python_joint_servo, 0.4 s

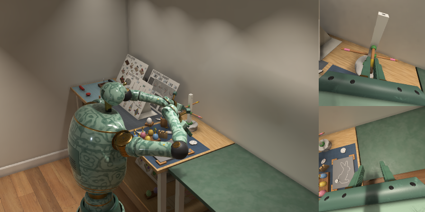R joints 122 64 -83 132 113 -108 104, 486 -254 312, 61 -1 -79, -2 -100 -1, 46. L joints 104 24 -106 65 52 -58 -83, 803 221 195, 86 16 -49, 19 -98 0, 10. Torso joints 250. Base. Camera -643 -1734 1368, 48 76 -43, 85 -53 0
right.servo_j([2.123, 1.113, -1.456, 2.309, 1.964, -1.881, 1.810])
right.gripper.move(0.046)
left.servo_j([1.823, 0.426, -1.852, 1.137, 0.913, -1.004, -1.457])
left.gripper.move(0.010)
torso.move(0.250)
base.move(0.000, 0.000, 0.000)

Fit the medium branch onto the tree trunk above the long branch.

left.servo_j([1.822, 0.426, -1.852, 1.137, 0.913, -1.003, -1.458])
left.gripper.move(0.030)
